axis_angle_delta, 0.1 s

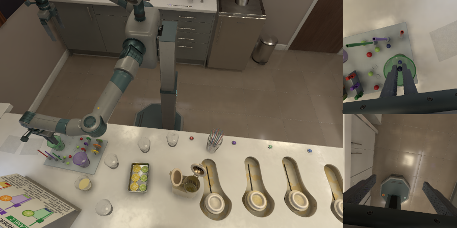R 621 1 396, 0 0 -100, 0 -100 0, 128. L 523 641 88, 0 0 -100, 98 -18 0, 13. Base. Camera -222 1100 1202, 4 -55 -83, -100 -9 1

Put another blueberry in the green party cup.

right position: 0.0 0.0 0.0; rotation: 0.57 -0.82 -0.05 0.1
left position: 0.0 0.0 -3.0; rotation: 0.78 -0.61 0.15 0.2; gripper: 1.2
base: 0.0 0.0 0.0
